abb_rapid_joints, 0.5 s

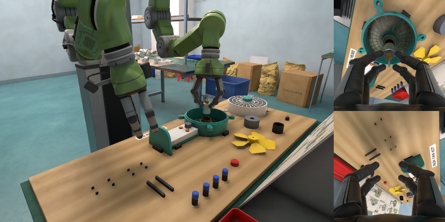R joints 12 -23 69 66 144 136 -28, 482 -219 142, 13 22 -97, -87 49 0, 43, tips 18 -30 147, 18 29 146, -18 29 146, -18 -30 146. L joints -15 -25 57 81 139 133 -1, 437 73 110, 9 -15 -98, 86 51 0, 24, tips 19 19 147, 18 -21 147, -18 -15 146, -18 16 146. Torso joints 764. Base. Camera 853 -475 351, -70 61 -37, 67 75 -2
T_ROB_R: MoveAbsJ [11.8,-23.0,69.4,65.5,143.8,135.8,-28.5], vmax, fine, tool0;
T_ROB_R: g_MoveTo 43.1;
T_ROB_R: Set_thumb [18.4,-29.8,146.8];
T_ROB_R: Set_index [18.4,29.3,146.5];
T_ROB_R: Set_middle [-18.4,29.5,146.3];
T_ROB_R: Set_ring [-18.4,-30.1,146.4];
T_ROB_L: MoveAbsJ [-14.6,-25.4,57.2,80.6,138.6,132.6,-1.4], vmax, fine, tool0;
T_ROB_L: g_MoveTo 23.7;
T_ROB_L: Set_thumb [18.6,19.1,146.7];
T_ROB_L: Set_index [18.4,-20.5,146.7];
T_ROB_L: Set_middle [-18.4,-15.2,145.8];
T_ROB_L: Set_ring [-18.4,15.9,145.8];
Set_torso [764.3];
Set_base [0.0,0.0,0.0];

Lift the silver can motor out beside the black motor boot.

T_ROB_R: g_MoveTo 43.7;
T_ROB_R: Set_thumb [18.4,-30.2,146.8];
T_ROB_R: Set_index [18.4,30.1,146.5];
T_ROB_R: Set_middle [-18.4,30.1,146.5];
T_ROB_R: Set_ring [-18.4,-30.6,146.6];
T_ROB_L: MoveAbsJ [-14.6,-25.4,57.7,80.3,138.1,133.3,-1.9], vmax, fine, tool0;
T_ROB_L: g_MoveTo 9.0;
T_ROB_L: Set_thumb [18.6,16.8,146.6];
T_ROB_L: Set_index [18.4,-17.5,145.7];
T_ROB_L: Set_middle [-18.4,-17.5,145.9];
T_ROB_L: Set_ring [-18.4,18.2,146.0];
Set_base [0.1,0.1,0.0];
